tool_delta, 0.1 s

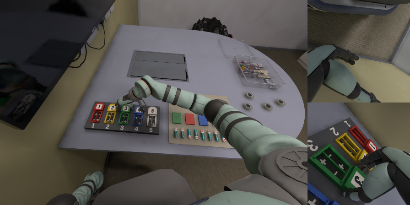R -119 538 331, -4 100 0, -100 -4 6, 40, tips 13 14 104, 18 66 105, 3 66 105. L -302 858 -136, -35 5 -94, -20 -98 2, 81, tips 13 10 103, 18 -89 104, 3 -90 105. Base. Head -17 46. Camera 1326, 4 81 58, 100 -5 0

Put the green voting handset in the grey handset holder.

R499501506504502500485t502529492i500479495m500489497 L500500500 B500500500
